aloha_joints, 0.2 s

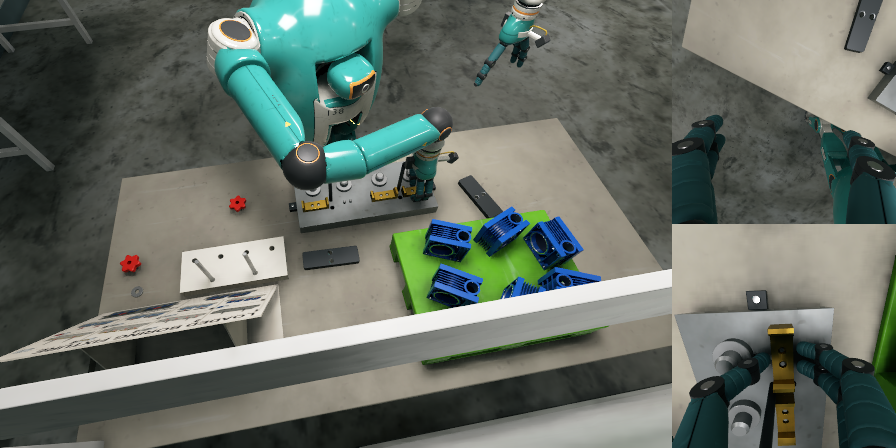R joints 89 25 -75 94 79 -87 111, 404 46 50, 1 0 -100, 92 -40 1, 28, tips 0 -24 145, 12 22 146, -12 21 147. L joints 88 113 -68 130 -70 86 -51, 306 380 221, 0 1 -100, 1 -100 -1, 126, tips 0 75 145, 12 -74 147, -12 -74 147. Torso joints 471. Base. Camera 749 -436 822, -42 27 -87, 56 83 -1
[1.533, 1.969, -1.182, 2.271, -1.221, 1.502, -0.890, 1.00, 0.000, 0.075, 0.145, 0.012, -0.074, 0.147, -0.012, -0.074, 0.147, 1.553, 0.431, -1.310, 1.642, 1.386, -1.517, 1.931, 0.22, 0.000, -0.024, 0.145, 0.012, 0.022, 0.146, -0.012, 0.021, 0.147, 0.471, 0.000, 0.000, 0.000]

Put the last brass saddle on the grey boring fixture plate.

[1.533, 1.970, -1.182, 2.272, -1.221, 1.502, -0.890, 1.00, 0.000, 0.075, 0.145, 0.012, -0.074, 0.147, -0.012, -0.074, 0.147, 1.584, 0.444, -1.277, 1.660, 1.422, -1.552, 1.939, 0.26, 0.000, -0.027, 0.145, 0.012, 0.026, 0.146, -0.012, 0.025, 0.147, 0.471, 0.000, 0.000, 0.000]
